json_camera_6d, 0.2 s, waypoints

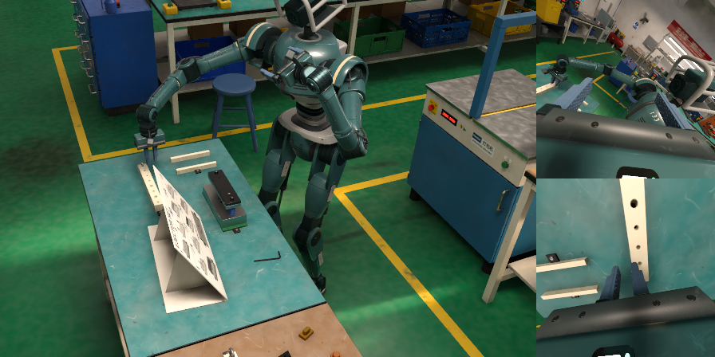R -460 -74 2250, -3 81 58, -89 24 -39, 20. L 32 -373 1811, -57 -41 71, 74 -64 22, 110. Base. Camera 1367, 4 -81 -59
{"right": {"position": [-0.460, -0.074, 2.250], "rotation": [0.454, 0.528, -0.717, -0.890, 0.239, -0.388], "gripper": 0.020}, "left": {"position": [0.032, -0.373, 1.811], "rotation": [-0.365, -0.652, -0.664, 0.737, -0.638, 0.221], "gripper": 0.110}, "base": [0.000, 0.000, 0.000]}

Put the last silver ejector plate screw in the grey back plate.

{"right": {"position": [-0.494, -0.083, 2.275], "rotation": [0.400, 0.542, -0.739, -0.916, 0.207, -0.344], "gripper": 0.020}, "left": {"position": [0.032, -0.373, 1.811], "rotation": [-0.366, -0.652, -0.664, 0.738, -0.638, 0.221], "gripper": 0.110}, "base": [0.000, 0.000, 0.000]}
